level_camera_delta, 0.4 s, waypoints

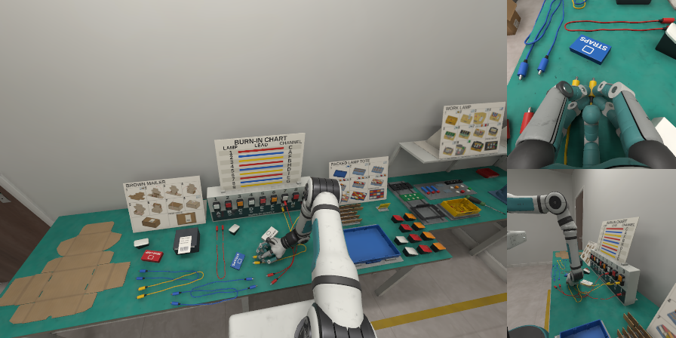R 37 995 471, -78 61 -13, 39 64 66, 16, tips 0 -16 146, 16 -5 147, 6 9 145, 12 -17 93, -11 -3 146. Base. Camera 1010, 0 64 77, 100 0 0

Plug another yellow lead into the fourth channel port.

R500503501500500500497t500500500i501500500m495499497r500499500l505506496 B500500500
